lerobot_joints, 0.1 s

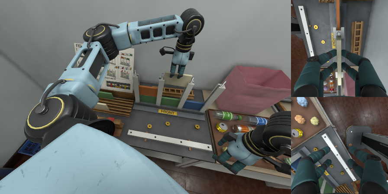R joints 92 48 -92 131 -89 89 82, 346 -125 238, 0 0 -100, -100 0 0, 42, tips 18 -29 131, 19 29 131, -19 29 131, -19 -29 131. L joints 98 43 -87 90 -85 99 77, 517 200 320, 2 2 -100, 88 48 3, 5, tips 19 10 130, 19 -12 130, -19 -11 130, -19 10 130. Torso joints 749. Base. Head 41 52. Camera 111 49 662, 46 40 -79, 65 -76 0
{"right_j1.pos": 92.3, "right_j2.pos": 48.3, "right_j3.pos": -91.9, "right_j4.pos": 130.6, "right_j5.pos": -89.2, "right_j6.pos": 89.0, "right_j7.pos": 82.0, "right_grip.pos": 38, "right_thumb_x.pos": 18.5, "right_thumb_y.pos": -29.2, "right_thumb_z.pos": 131.0, "right_index_x.pos": 18.6, "right_index_y.pos": 29.4, "right_index_z.pos": 130.8, "right_middle_x.pos": -18.6, "right_middle_y.pos": 29.4, "right_middle_z.pos": 131.2, "right_ring_x.pos": -18.6, "right_ring_y.pos": -29.0, "right_ring_z.pos": 131.0, "left_j1.pos": 98.3, "left_j2.pos": 42.6, "left_j3.pos": -86.6, "left_j4.pos": 90.3, "left_j5.pos": -85.4, "left_j6.pos": 98.9, "left_j7.pos": 76.7, "left_grip.pos": 5, "left_thumb_x.pos": 18.5, "left_thumb_y.pos": 9.7, "left_thumb_z.pos": 129.9, "left_index_x.pos": 18.6, "left_index_y.pos": -11.7, "left_index_z.pos": 130.0, "left_middle_x.pos": -18.6, "left_middle_y.pos": -10.9, "left_middle_z.pos": 130.3, "left_ring_x.pos": -18.6, "left_ring_y.pos": 10.5, "left_ring_z.pos": 130.3, "t1.pos": 749.5, "forward.pos": 0.0, "left.pos": 0.0, "turn_left.pos": 0.0, "pan.pos": 40.5, "tilt.pos": 52.3}

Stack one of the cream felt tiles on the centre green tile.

{"right_j1.pos": 92.3, "right_j2.pos": 48.3, "right_j3.pos": -91.9, "right_j4.pos": 130.6, "right_j5.pos": -89.2, "right_j6.pos": 89.0, "right_j7.pos": 82.0, "right_grip.pos": 38, "right_thumb_x.pos": 18.5, "right_thumb_y.pos": -29.3, "right_thumb_z.pos": 131.0, "right_index_x.pos": 18.6, "right_index_y.pos": 29.4, "right_index_z.pos": 130.5, "right_middle_x.pos": -18.6, "right_middle_y.pos": 29.2, "right_middle_z.pos": 130.9, "right_ring_x.pos": -18.6, "right_ring_y.pos": -30.0, "right_ring_z.pos": 130.7, "left_j1.pos": 96.0, "left_j2.pos": 45.4, "left_j3.pos": -90.0, "left_j4.pos": 100.2, "left_j5.pos": -95.5, "left_j6.pos": 92.6, "left_j7.pos": 83.1, "left_grip.pos": 0, "left_thumb_x.pos": 18.5, "left_thumb_y.pos": 3.7, "left_thumb_z.pos": 127.5, "left_index_x.pos": 18.6, "left_index_y.pos": -1.3, "left_index_z.pos": 125.7, "left_middle_x.pos": -18.6, "left_middle_y.pos": -0.8, "left_middle_z.pos": 126.2, "left_ring_x.pos": -18.6, "left_ring_y.pos": 0.3, "left_ring_z.pos": 126.1, "t1.pos": 749.5, "forward.pos": -0.1, "left.pos": 0.1, "turn_left.pos": 0.0, "pan.pos": 40.5, "tilt.pos": 52.3}
